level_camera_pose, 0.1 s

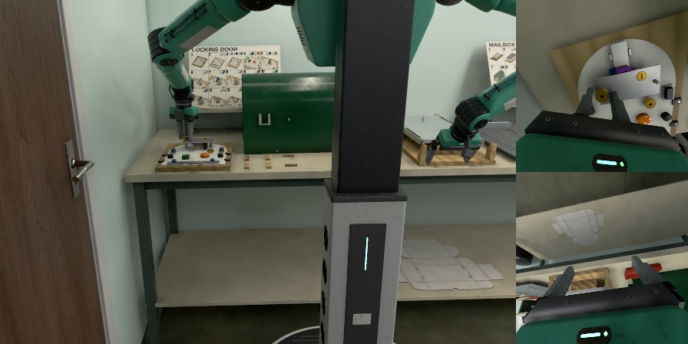R 589 438 1389, -1 81 59, -100 0 -2, 110. L -298 460 1810, 0 100 0, 92 0 -39, 33. Base. Camera 532, 0 32 95, 100 1 0
R647609597499581559400500498110 L426615703500600500592500461033 B500500500

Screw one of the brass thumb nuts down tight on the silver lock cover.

L426615702500600500592500461033
